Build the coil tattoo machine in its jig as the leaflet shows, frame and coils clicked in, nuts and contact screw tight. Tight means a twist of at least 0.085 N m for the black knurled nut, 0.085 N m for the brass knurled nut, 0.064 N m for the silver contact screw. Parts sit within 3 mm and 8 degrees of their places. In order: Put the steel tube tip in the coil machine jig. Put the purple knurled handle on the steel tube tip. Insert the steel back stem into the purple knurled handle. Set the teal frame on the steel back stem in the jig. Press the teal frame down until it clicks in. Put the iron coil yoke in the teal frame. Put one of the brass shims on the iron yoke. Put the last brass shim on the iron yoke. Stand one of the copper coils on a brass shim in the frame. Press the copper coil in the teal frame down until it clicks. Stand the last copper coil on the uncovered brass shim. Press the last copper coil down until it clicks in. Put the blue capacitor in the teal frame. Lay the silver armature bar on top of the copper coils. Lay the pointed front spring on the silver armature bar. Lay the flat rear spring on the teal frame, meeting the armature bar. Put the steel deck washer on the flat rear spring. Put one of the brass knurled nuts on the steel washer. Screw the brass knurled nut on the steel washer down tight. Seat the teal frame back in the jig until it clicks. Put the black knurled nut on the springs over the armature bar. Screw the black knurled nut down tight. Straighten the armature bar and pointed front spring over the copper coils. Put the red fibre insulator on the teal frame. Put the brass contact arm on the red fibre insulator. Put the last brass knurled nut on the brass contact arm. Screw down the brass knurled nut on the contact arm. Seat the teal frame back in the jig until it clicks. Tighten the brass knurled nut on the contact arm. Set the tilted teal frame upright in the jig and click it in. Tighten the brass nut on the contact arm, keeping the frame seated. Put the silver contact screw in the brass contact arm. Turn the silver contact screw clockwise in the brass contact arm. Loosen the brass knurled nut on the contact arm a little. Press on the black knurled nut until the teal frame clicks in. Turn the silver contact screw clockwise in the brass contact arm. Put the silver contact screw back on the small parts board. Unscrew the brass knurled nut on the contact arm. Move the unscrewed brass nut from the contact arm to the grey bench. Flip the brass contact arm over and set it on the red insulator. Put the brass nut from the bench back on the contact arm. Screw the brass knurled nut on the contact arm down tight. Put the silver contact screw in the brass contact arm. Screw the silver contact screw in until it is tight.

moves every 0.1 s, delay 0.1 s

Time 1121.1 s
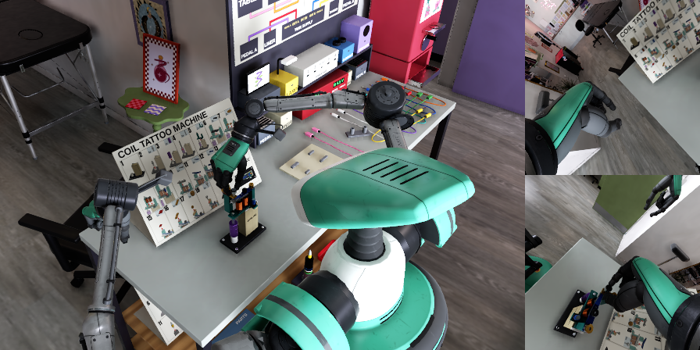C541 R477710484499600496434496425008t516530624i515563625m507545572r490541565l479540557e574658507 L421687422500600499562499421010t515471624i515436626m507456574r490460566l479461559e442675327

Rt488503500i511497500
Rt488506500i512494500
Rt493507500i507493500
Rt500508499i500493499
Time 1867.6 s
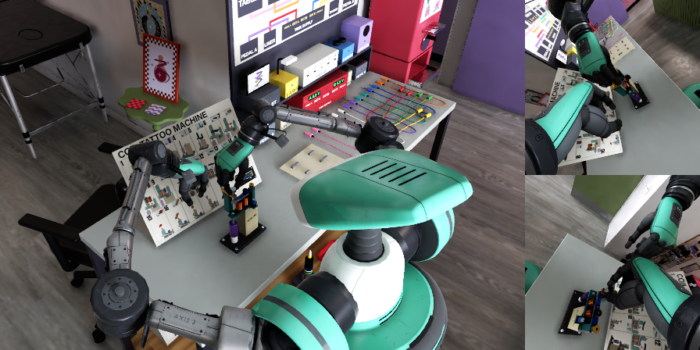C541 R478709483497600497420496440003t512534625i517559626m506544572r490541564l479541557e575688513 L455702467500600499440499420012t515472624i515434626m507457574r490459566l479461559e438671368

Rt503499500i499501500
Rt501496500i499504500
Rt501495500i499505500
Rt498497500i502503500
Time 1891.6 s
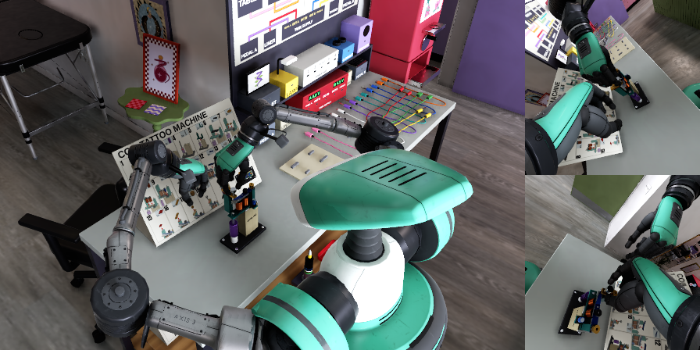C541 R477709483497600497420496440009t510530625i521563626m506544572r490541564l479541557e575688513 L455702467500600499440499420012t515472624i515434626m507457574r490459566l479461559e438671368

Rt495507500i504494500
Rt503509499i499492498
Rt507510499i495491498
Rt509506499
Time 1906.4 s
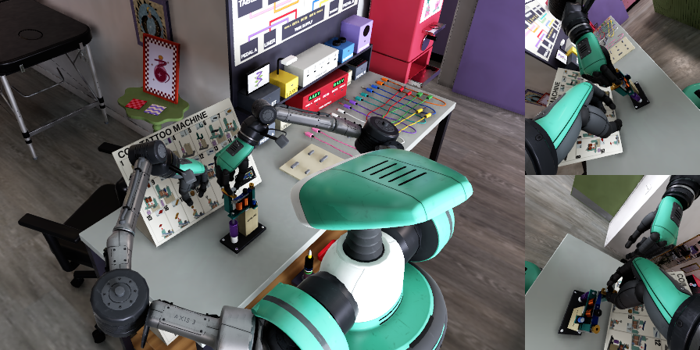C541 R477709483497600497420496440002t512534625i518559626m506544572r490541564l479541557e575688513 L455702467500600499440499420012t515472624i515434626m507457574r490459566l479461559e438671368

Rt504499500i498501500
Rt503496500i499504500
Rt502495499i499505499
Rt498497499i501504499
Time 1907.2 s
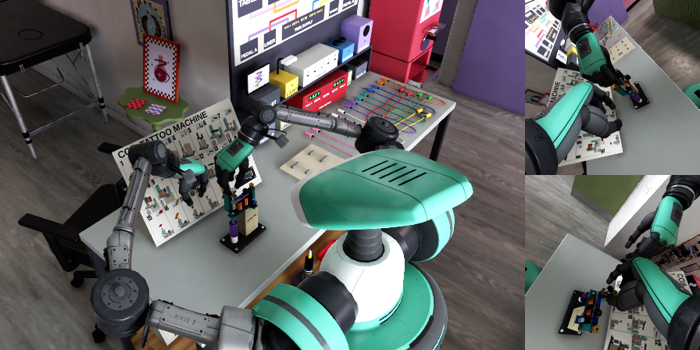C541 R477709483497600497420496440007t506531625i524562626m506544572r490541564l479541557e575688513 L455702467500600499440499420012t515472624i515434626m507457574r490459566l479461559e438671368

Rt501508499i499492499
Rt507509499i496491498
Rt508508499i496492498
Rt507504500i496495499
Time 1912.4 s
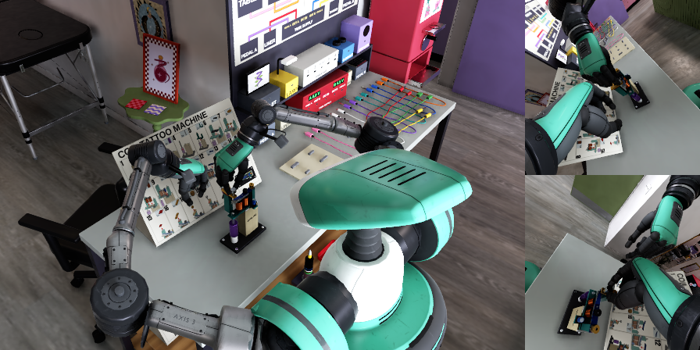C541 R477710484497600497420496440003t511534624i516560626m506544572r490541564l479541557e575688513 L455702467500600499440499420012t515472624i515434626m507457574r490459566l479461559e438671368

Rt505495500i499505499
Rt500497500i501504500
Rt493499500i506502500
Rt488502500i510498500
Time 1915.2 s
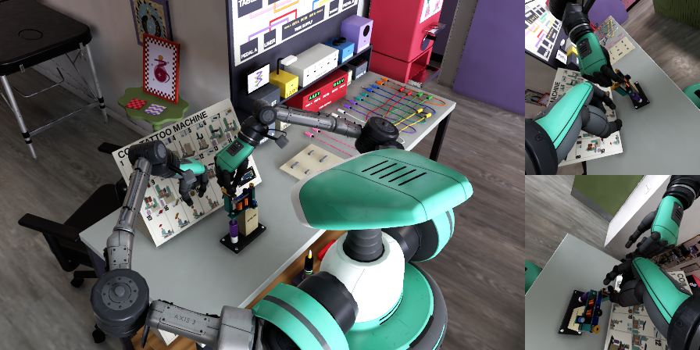C541 R477710483497600497420496440000t503537624i528557625m506544572r490541564l479541557e575688513 L455702467500600499440499420012t515472624i515434626m507457574r490459566l479461559e438671368

Rt508505500i496494499
Ri497495499
Rt508504499i497495498
Rt508504499i496495498
Rt509505498i496495497
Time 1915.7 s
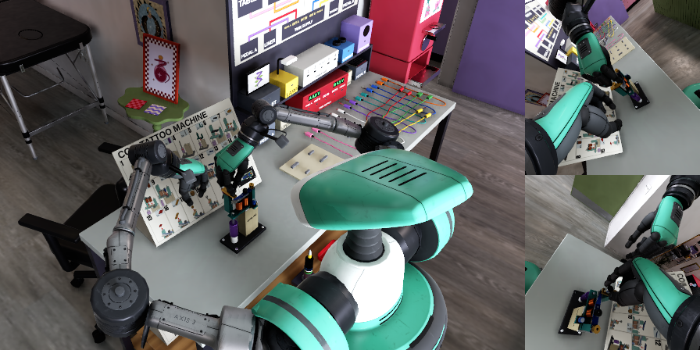C541 R477710483497600497420496440000t506537625i524556626m506544572r490541564l479541557e575688513 L455702467500600499440499420012t515472624i515434626m507457574r490459566l479461559e438671368

Rt509505498i495495497
Rt509506498i495494497
Rt509507498
Rt509508498
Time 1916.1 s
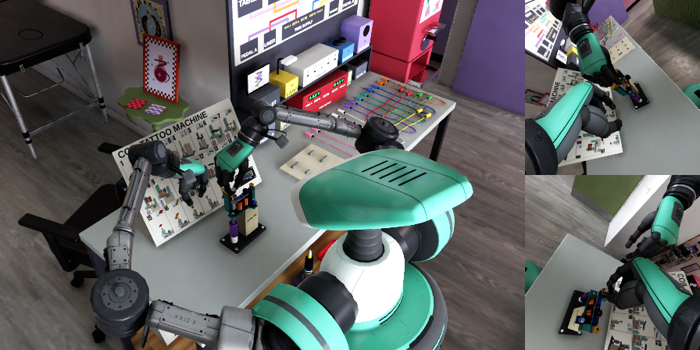C541 R477710483497600497420496440002t509535624i518559626m506544572r490541564l479541557e575688513 L455702467500600499440499420012t515472624i515434626m507457574r490459566l479461559e438671368

Rt506499500i499501500
Rt505496500i499504500
Rt505495500i499505500
Rt499497500i501504500
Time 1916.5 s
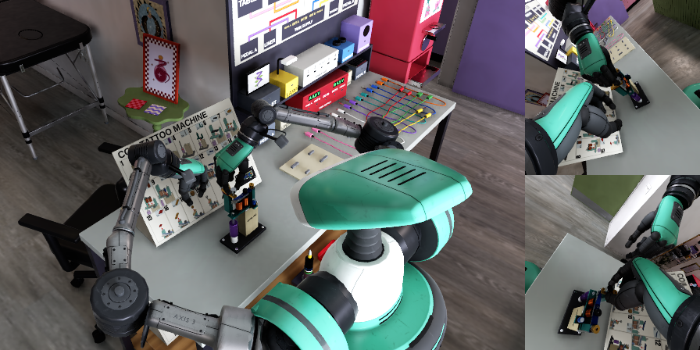C541 R477710483497600497420496440006t515532624i515562626m506544572r490541564l479541557e575688513 L455702467500600499440499420012t515472624i515434626m507457574r490459566l479461559e438671368

Rt493499500i507501500
Rt488503500i511497500
Rt488506500i511494500
Rt494507500i506494500
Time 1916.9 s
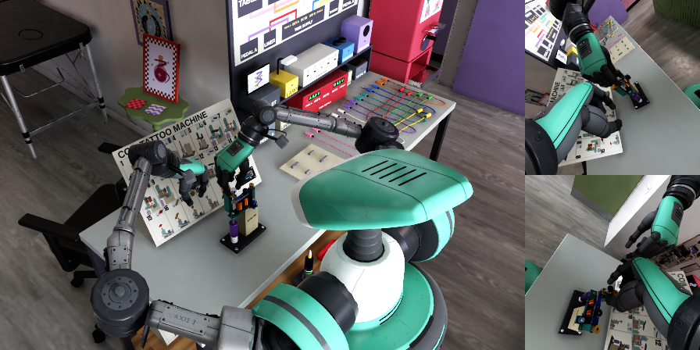C541 R477710483497600497420496440008t509530624i522563626m506544572r490541564l479541557e575688513 L455702467500600499440499420012t515472624i515434626m507457574r490459566l479461559e438671368

Rt501508500i499493499
Rt506509499i495491498
Rt507508499i495491498
Rt507504500i497495499
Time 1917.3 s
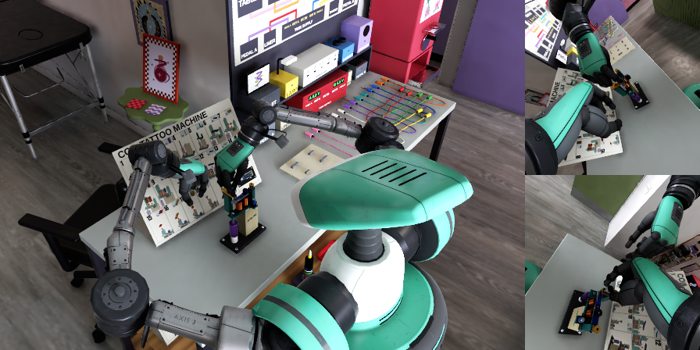C541 R478710483497600497420496440000t504538625i526555625m506544572r490541564l479541557e575688513 L455702467500600499440499420012t515472624i515434626m507457574r490459566l479461559e438671368

Rt508504499i497495498
Rt508504499
Rt509504498i496495497
Rt509505498i495495497
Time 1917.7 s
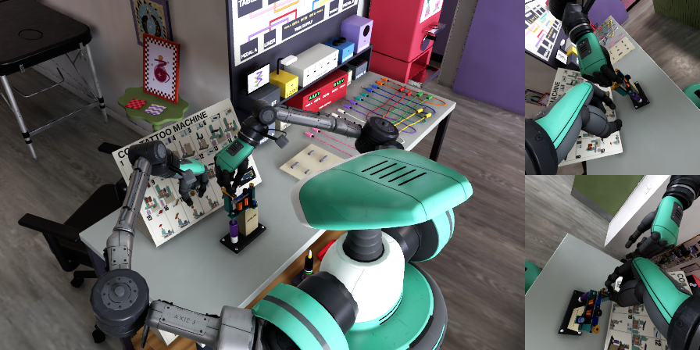C541 R477710483497600497420496440000t506537624i523557626m506544572r490541564l479541557e575688513 L455702467500600499440499420012t515472624i515434626m507457574r490459566l479461559e438671368

Rt509506498i495495498
Rt509507498i496494498
Rt509508498
hold
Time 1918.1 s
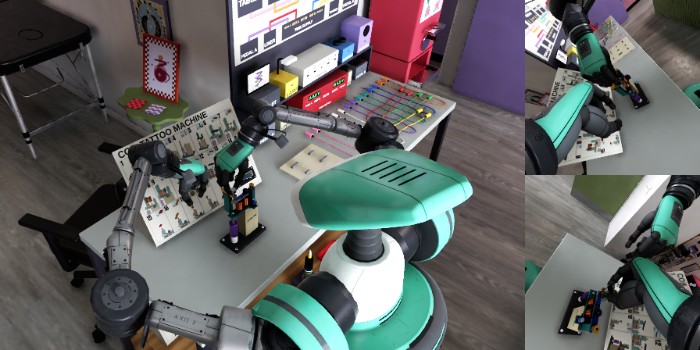C541 R477710483497600497420496440002t510535624i517559626m506544572r490541564l479541557e575688513 L455702467500600499440499420012t515472624i515434626m507457574r490459566l479461559e438671368

Rt506504499i500495499
Rt505497500i499502500
Rt505494500i499505500
hold
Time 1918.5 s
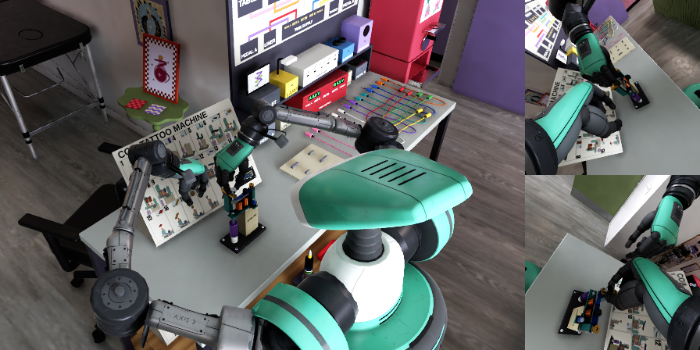C541 R477710483497600497420496440005t514532624i515561626m506544572r490541564l479541557e575688513 L455702467500600499440499420012t515472624i515434626m507457574r490459566l479461559e438671368

hold
Rt500499500
Rt499499500
Rt499500500
Rm500500502r500500501
Rr500500502l500499501
hold
Rt500504500i501493499m500499501r500499501l500499502
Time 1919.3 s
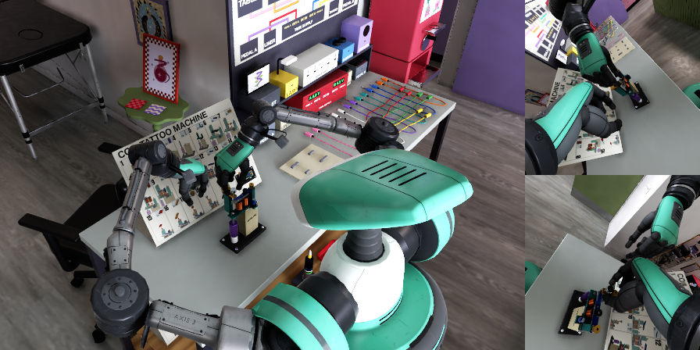C541 R477710483497600497420496440010t515529624i515565626m507544573r490541565l479540558e575688513 L455702467500600499440499420012t515472624i515434626m507457574r490459566l479461559e438671368

hold
Rt500504500i501494500
Rt500504500i499500500
Rt500502499i500496499
Rt501506498i501492497m500500497r500500497l500500498
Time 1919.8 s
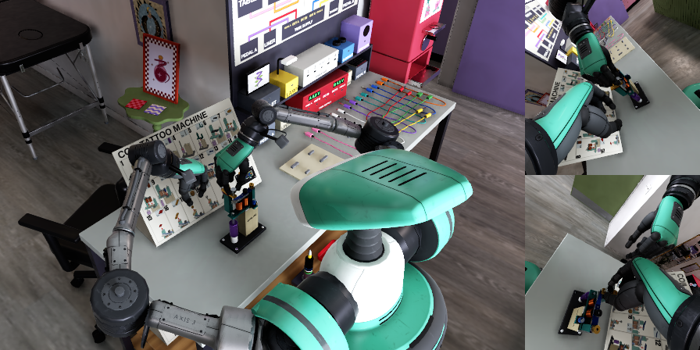C541 R477710483497600497420496440004t515533624i515560626m507543574r490540566l479539560e575688513 L455702467500600499440499420012t515472624i515434626m507457574r490459566l479461559e438671368

hold
Rt501507498i502491497m500500497r500500497l501500497
Ri501492498m500500497r500500497
Rm500500497l501501498
Rm500500497r500500497l500500498
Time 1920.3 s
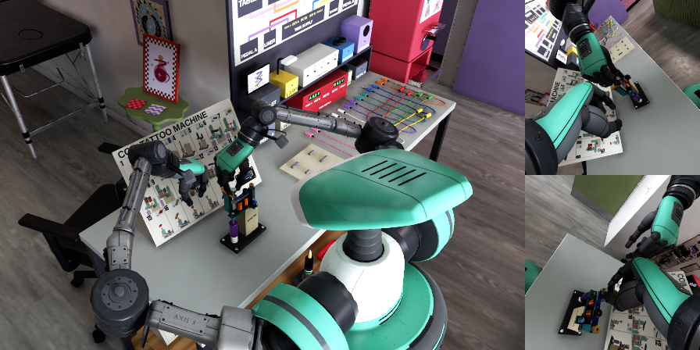C541 R477710483497600497420496440003t515533624i516559626m507543570r490540562l479539556e575688513 L455702467500600499440499420012t515472624i515434626m507457574r490459566l479461559e438671368

hold
Rm500500497r500501498l500500498
hold
hold
Rm500501498r500501499l500501499
hold
hold
Rr499501499l500501499
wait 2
Rt501503499i501497499m500500501r500499502l500499501
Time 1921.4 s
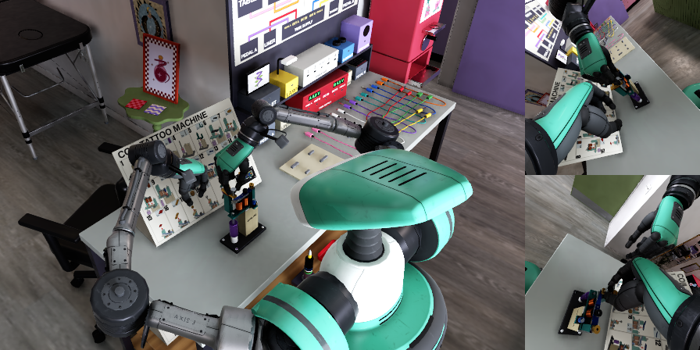C541 R477710483497600497420496440004t515533624i516559626m507545564r489542558l478542552e575688513 L455702467500600499440499420012t515472624i515434626m507457574r490459566l479461559e438671368

Rt500496500i500504500m500500502l500499502
Rt498495500i501505500m500500503r501499503l501499503
Rt494497500i505503500m500500503r500500503
Rt490501500i509499500l501500502
Rt489505500i511495500m500500502r500500502
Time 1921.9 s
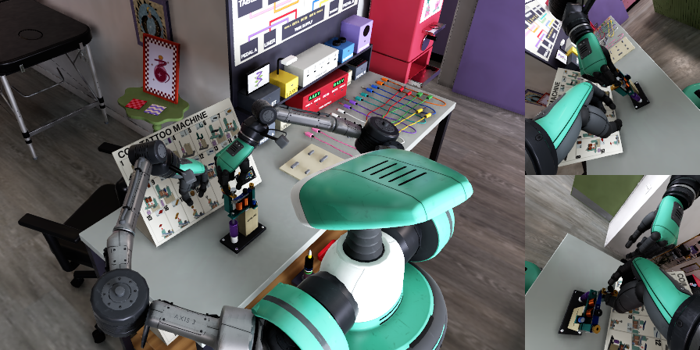C541 R478710483497600497420496440010t511529624i519563626m507545568r490541561l479540555e575688513 L455702467500600499440499420012t515472624i515434626m507457574r490459566l479461559e438671368

Rt492507500i507494500l500500501
Rt499508500i502493499m500500502r500500501l500500501
Rt505509499i497491498r500500501
Rt508509499i495491498
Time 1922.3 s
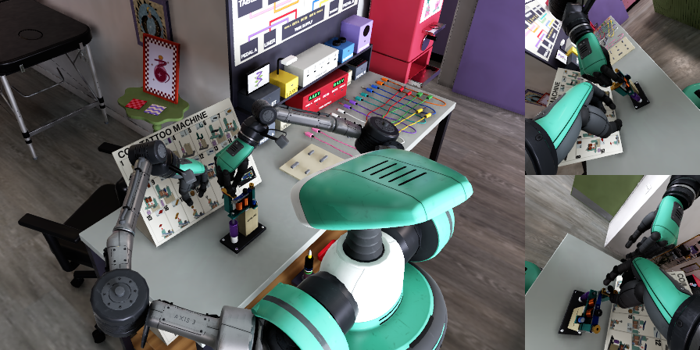C541 R477710483497600497420496440000t504538624i527555625m507545570r490541563l478540557e575688513 L455702467500600499440499420012t515472624i515434626m507457574r490459566l479461559e438671368

Rt508505500i496494499r500500501l500500501
hold
Rt507504499i496495498m500500501
Rt508505498i496495497
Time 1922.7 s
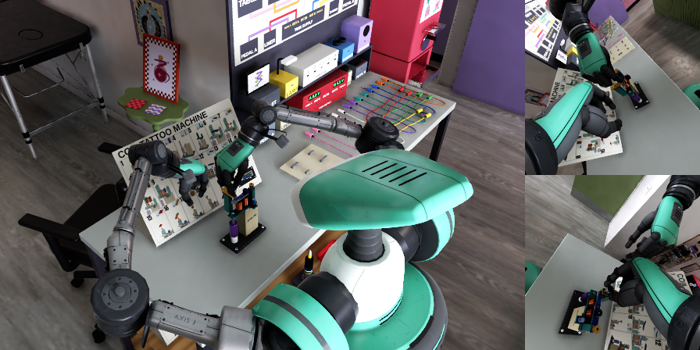C541 R478710483497600497420496440000t506537625i525555626m507545570r490541564l478540558e575688513 L455702467500600499440499420012t515472624i515434626m507457574r490459566l479461559e438671368

Rt509505498i495495497
Ri495494497
Rt509506498
Rt509507498i497493498r500500501
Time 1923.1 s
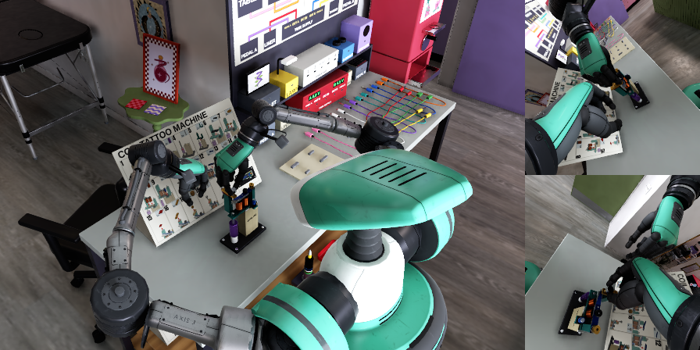C541 R477710483497600497420496440002t509535624i519558626m507545571r490541564l478540558e575688513 L455702467500600499440499420012t515472624i515434626m507457574r490459566l479461559e438671368

Rt509507498
Rt506498500i499501500
Rt505495500i499504500
Rt504495500i499504500
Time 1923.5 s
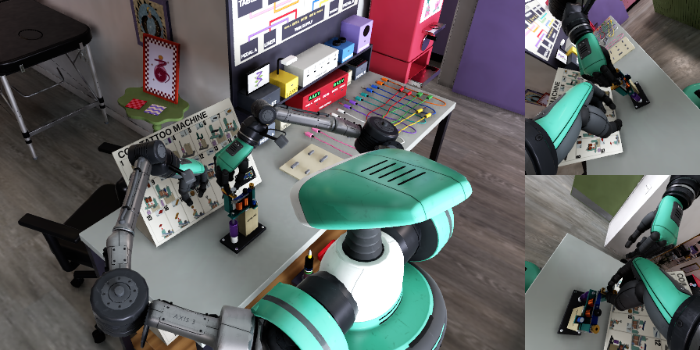C541 R477710483497600497420496440005t514532624i516560626m507545571r490541565l478540558e575688513 L455702467500600499440499420012t515472624i515434626m507457574r490459566l479461559e438671368

Rt497497500i502503500
Rt491500500i508500500
Rt488504500i512496500
Rt489506500i510494500
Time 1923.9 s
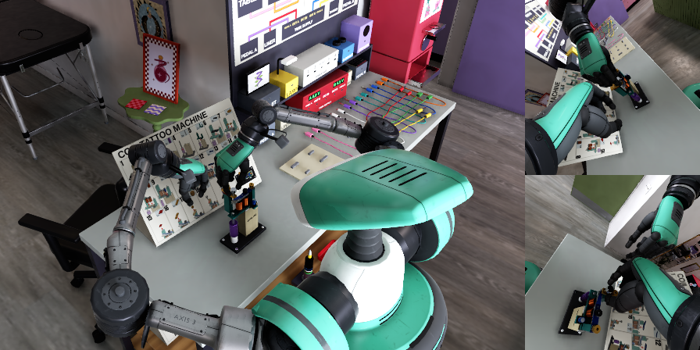C541 R477710483497600497420496440009t510529624i521563626m507545571r490541565l478540558e575688513 L455702467500600499440499420012t515472624i515434626m507457574r490459566l479461559e438671368

Rt496507500i504493499
Rt502508499i498492498
Rt507509499i495491498
Rt508506499
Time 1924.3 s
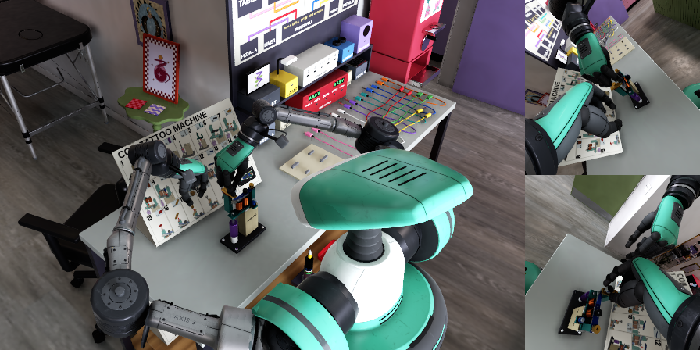C541 R478710483497600497420496440000t504538624i526555625m507545571r490541565l478540558e575688513 L455702467500600499440499420012t515472624i515434626m507457574r490459566l479461559e438671368

Ri496495498
R500500500t507504499
Rt507505499i496495498
Rt509505498i496495497
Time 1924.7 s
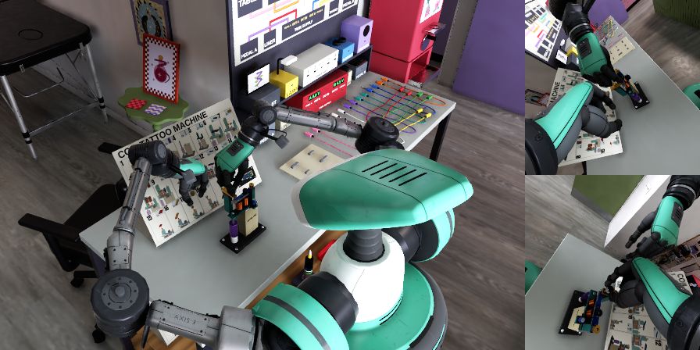C541 R478710483497600497420496440000t506536624i523556626m507545571r490541565l478540558e575688513 L455702467500600499440499420012t515472624i515434626m507457574r490459566l479461559e438671368

Rt509505498i495495497
Rt510506498i496494497
Ri496493498
Rt509507498
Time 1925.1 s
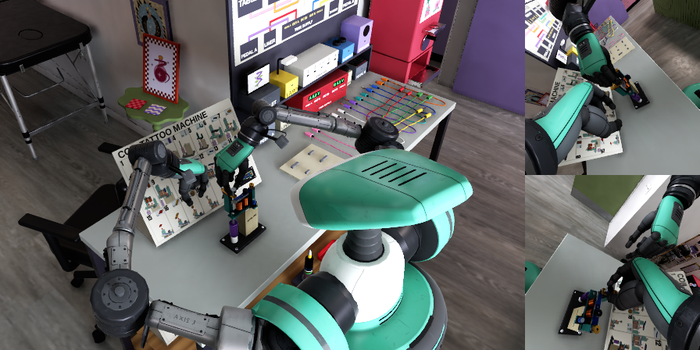C541 R477710483497600497420496440002t510535624i518559626m507545571r490541565l478540558e575688513 L455702467500600499440499420012t515472624i515434626m507457574r490459566l479461559e438671368

Rt506498500i499500500
Rt505496500i499503500
Rt504494500i499504500
Rt499496500i501503500
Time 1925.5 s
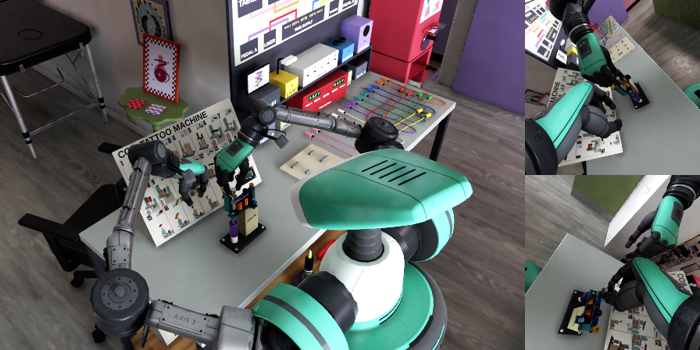C541 R477710483497600497420496440007t515531624i515561626m507545571r490541565l478540558e575688513 L455702467500600499440499420012t515472624i515434626m507457574r490459566l479461559e438671368

Rt494499500i506501500
Rt489503500i511498500
Rt488506500i512495500
Rt493507500i507494499
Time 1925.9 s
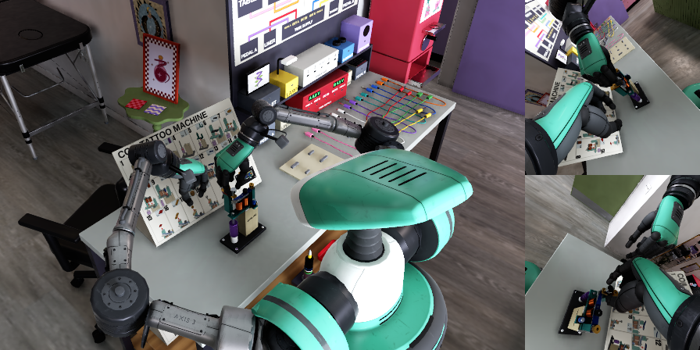C541 R477710483497600497420496440008t507530624i524562626m507545571r490541565l478540558e575688513 L455702467500600499440499420012t515472624i515434626m507457574r490459566l479461559e438671368

Rt499508500i500492499
Rt505509499i495491498
Rt507508499i495491498
Rt507504499i496495498
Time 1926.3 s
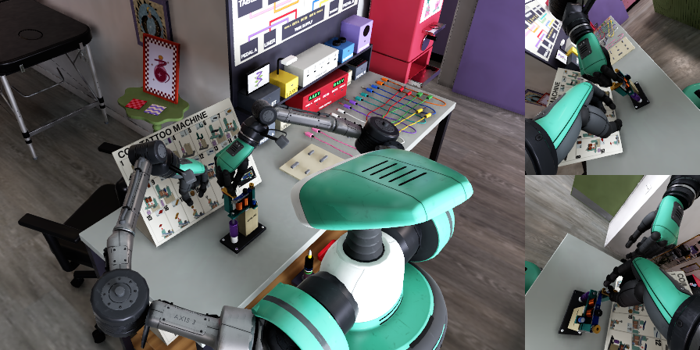C541 R478710483497600497420496440000t504538624i526554626m507545571r490541565l478540558e575688513 L455702467500600499440499420012t515472624i515434626m507457574r490459566l479461559e438671368

Rt508504499
Rt508504499i496495498
Rt508505499i496495498
Rt509505498i496495497
Rt509506498i496494497
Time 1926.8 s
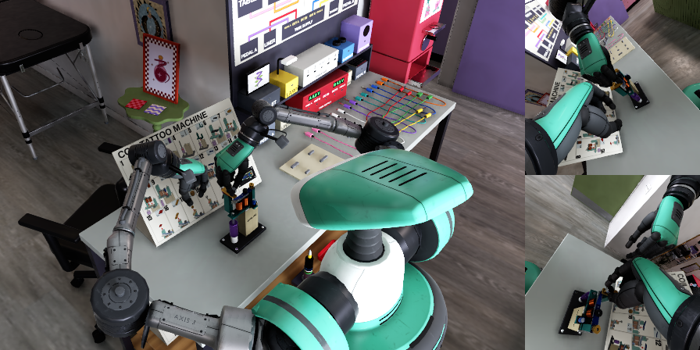C541 R478710483497600497420496440000t507536624i522557626m507545571r490541565l478540558e575688513 L455702467500600499440499420012t515472624i515434626m507457574r490459566l479461559e438671368

Rt509506498i496493498
Rt509507498
hold
Rt506497500i499501499
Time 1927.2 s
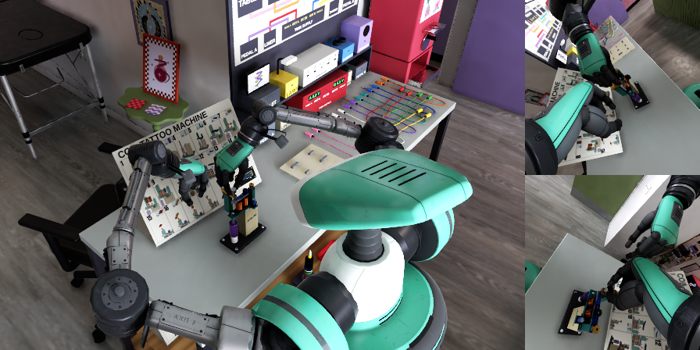C541 R477710483497600497420496440002t511535624i517559626m507545571r490541565l478540558e575688513 L455702467500600499440499420012t515472624i515434626m507457574r490459566l479461559e438671368

Rt505494500i499505499
Rt503495500
Rt496497500i503503500
Rt490501500i508499500
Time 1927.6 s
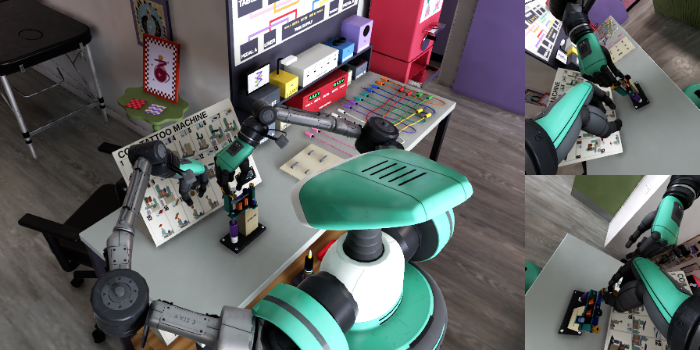C541 R478710483497600497420496440009t516530624i515563625m507545571r490541565l478540558e575688513 L455702467500600499440499420012t515472624i515434626m507457574r490459566l479461559e438671368

Rt488505500i512495500
Rt490507500i509493500
Rt497507500i503493500
Rt503508500i497492499
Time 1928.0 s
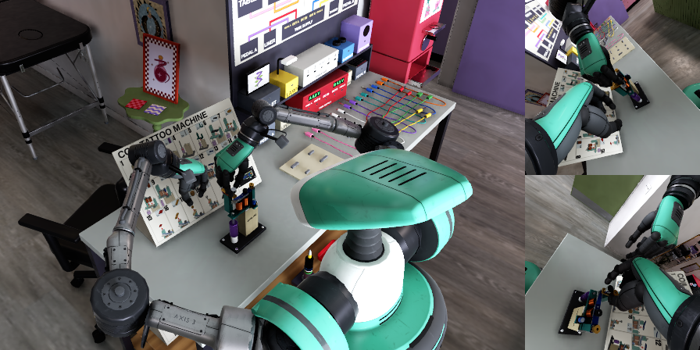C541 R477710483497600497420496440004t503533624i527559626m507545571r490541565l478540558e575688513 L455702467500600499440499420012t515472624i515434626m507457574r490459566l479461559e438671368

Rt507509499i495491498
Rt508505499i496494498
hold
Rt508504499i497495498
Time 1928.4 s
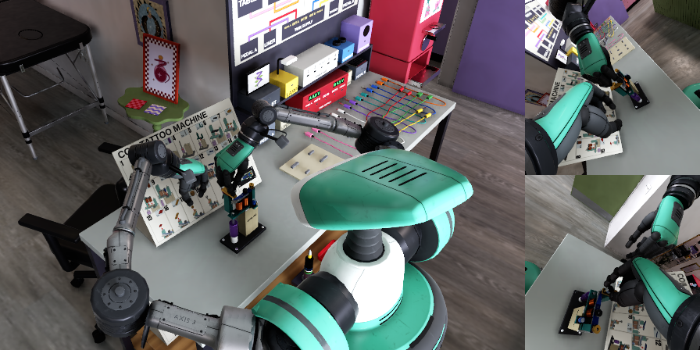C541 R478710483497600497420496440000t505538624i525555626m507545571r490541565l478540558e575688513 L455702467500600499440499420012t515472624i515434626m507457574r490459566l479461559e438671368

Rt508505499i496495498
Rt508505498i495495497
Rt509506498
Rt509506498i496493497
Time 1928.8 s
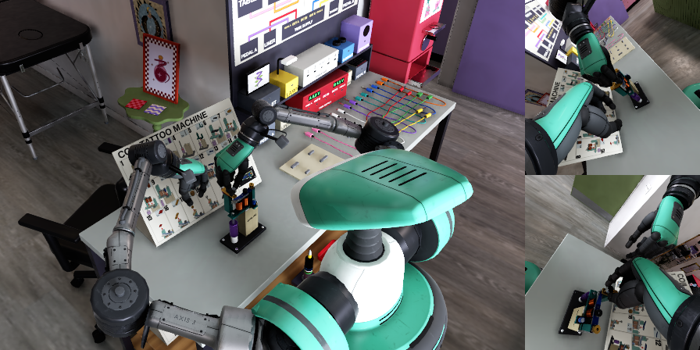C541 R477710483497600497420496440001t508535624i521558626m507545571r490541565l478540558e575688513 L455702467500600499440499420012t515472624i515434626m507457574r490459566l479461559e438671368

Rt509507498i497493498
Rt509507498
Rt506498500i499500500
Rt505495500i499503500
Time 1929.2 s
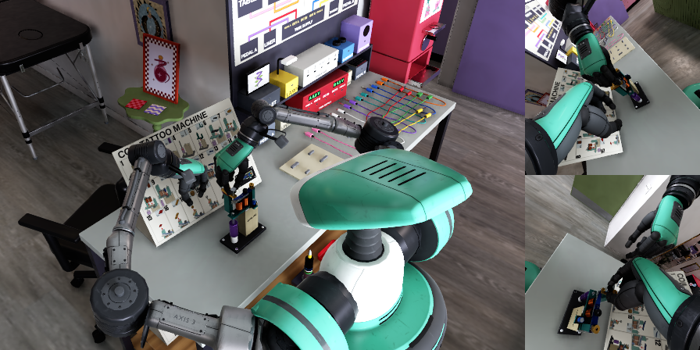C541 R477710484497600497420496440002t511535624i516559626m507545571r490541565l478540558e575688513 L455702467500600499440499420012t515472624i515434626m507457574r490459566l479461559e438671368

Rt504494500i499505500
Rt498497500i501503500
Rt492499500i506501500
Rt488504500i511497500
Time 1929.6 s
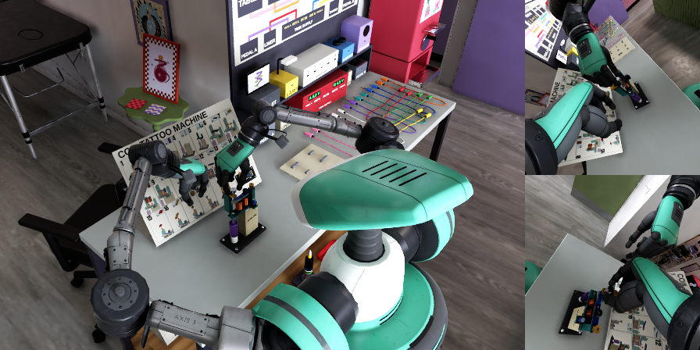C541 R478710483497600497420496440010t515529624i516563626m507545571r490541565l478540558e575688513 L455702467500600499440499420012t515472624i515434626m507457574r490459566l479461559e438671368

Rt488506500i511494500
Rt494507500i506493499
Rt501508499i499492498
Rt507509499i496491498
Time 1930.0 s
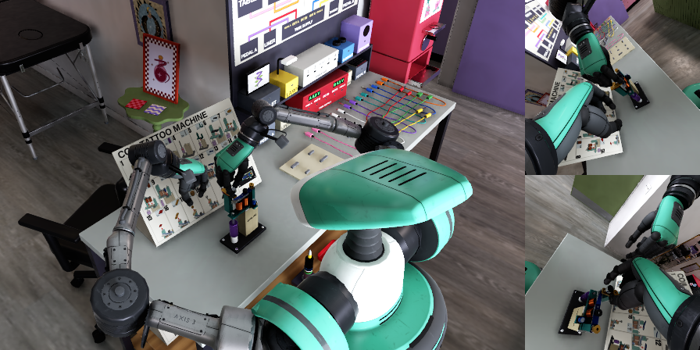C541 R477710483497600497420496440003t502534624i528558626m507545571r490541565l478540558e575688513 L455702467500600499440499420012t515472624i515434626m507457574r490459566l479461559e438671368

Rt507508499i495492498
Rt507504500i496495499
Rt507504499
Rt508504499i496495498
Rt509505498i496495497
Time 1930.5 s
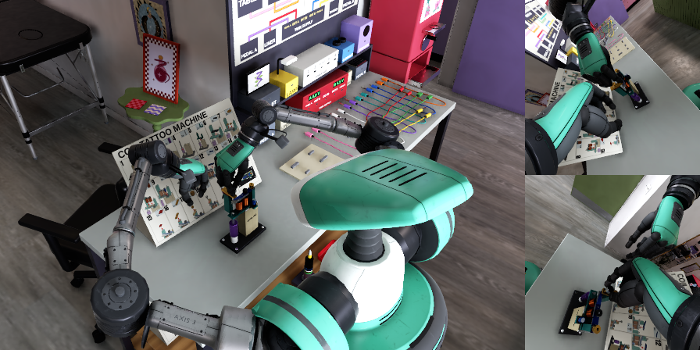C541 R478710483497600497420496440000t505537624i524556626m507545571r490541565l478540558e575688513 L455702467500600499440499420012t515472624i515434626m507457574r490459566l479461559e438671368

Rt509505498i496494497
Rt509506498i496494497
Rt509507498i496493497
Rt509507498
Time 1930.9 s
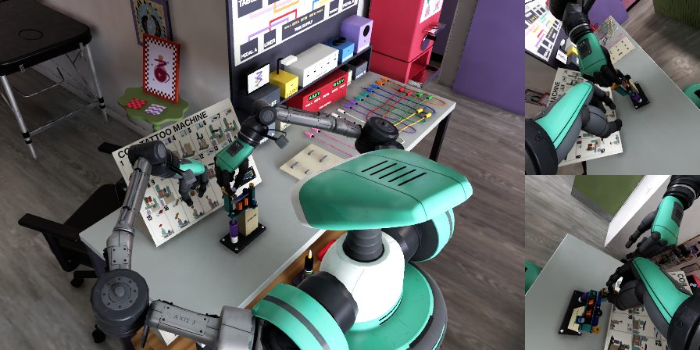C541 R477710483497600497420496440002t509535624i519558626m507545571r490541565l478540558e575688513 L455702467500600499440499420012t515472624i515434626m507457574r490459566l479461559e438671368

hold
Rt505497500i499502500
Rt505494500i499505500
Rt503495500i500504500
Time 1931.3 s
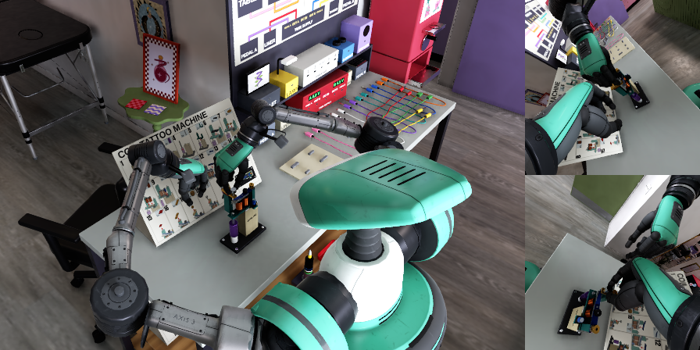C541 R477710483497600497420496440004t512534624i516559626m507545571r490541565l478540558e575688513 L455702467500600499440499420012t515472624i515434626m507457574r490459566l479461559e438671368

Rt496498500i505502500
R500500500t490502500i510498500
Rt487505500i511495500
Rt491507500i508494500
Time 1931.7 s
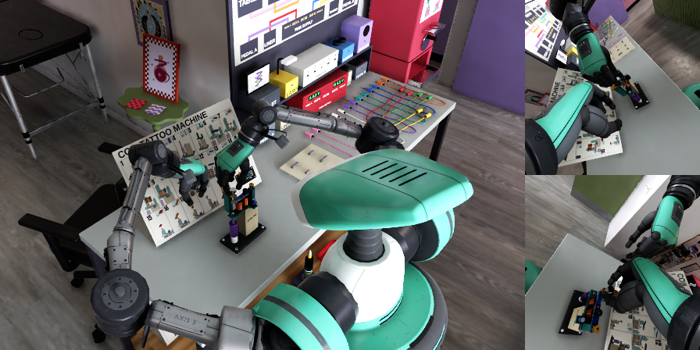C541 R478710483497600497420496440009t511529624i521563626m507545571r490541565l478540558e575688513 L455702467500600499440499420012t515472624i515434626m507457574r490459566l479461559e438671368

Rt498507500i502493499
Rt505509499i497492498
Rt508509499i495491498
Rt507505500i496494499
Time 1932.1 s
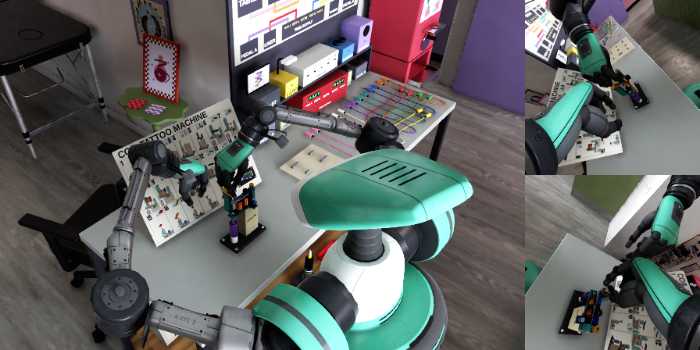C541 R478710483497600497420496440000t504538624i526554625m507545571r490541565l478540558e575688513 L455702467500600499440499420012t515472624i515434626m507457574r490459566l479461559e438671368

Rt507504500i496495499
Rt507504499i496495498
Rt508505498i496495497
Rt509505498i496495497
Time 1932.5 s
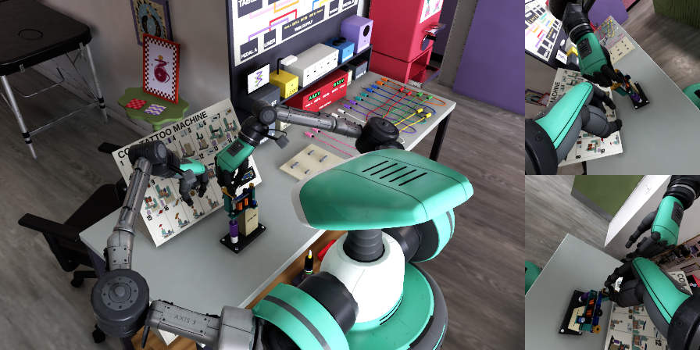C541 R478710483497600497420496440000t506536624i524556626m507545571r490541565l478540558e575688513 L455702467500600499440499420012t515472624i515434626m507457574r490459566l479461559e438671368

Rt509506498i496494497
Rt509506498i496493498
Rt509507498
hold
